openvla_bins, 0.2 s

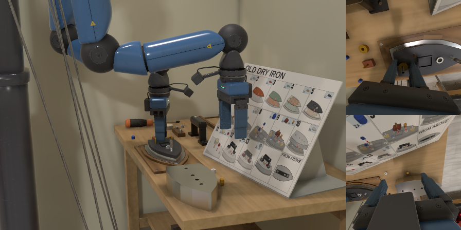R 150 34 1442, 3 98 22, 26 20 -94, 94. L -36 62 1763, 3 98 22, -10 22 -97, 33. Base. Camera 1296, -3 -98 -22

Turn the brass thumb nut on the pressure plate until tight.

128 128 128 128 128 128 255 128 128 128 127 86 118 89 128 128 128
